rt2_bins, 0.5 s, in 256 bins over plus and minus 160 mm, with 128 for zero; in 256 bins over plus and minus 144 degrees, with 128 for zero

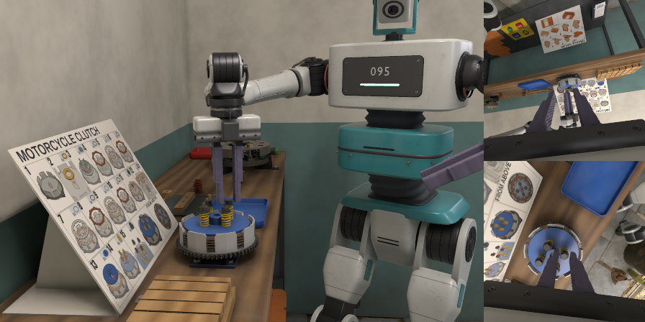R 557 -139 938, 0 0 -100, -80 60 0, 24. L 415 216 997, 33 -80 -50, 92 38 0, 40. Base. Camera 1229 463 1196, -75 -63 -20, -64 77 -2

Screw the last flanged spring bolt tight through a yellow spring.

0 129 128 130 128 128 172 208 128 128 128 128 128 128 175 128 128 128
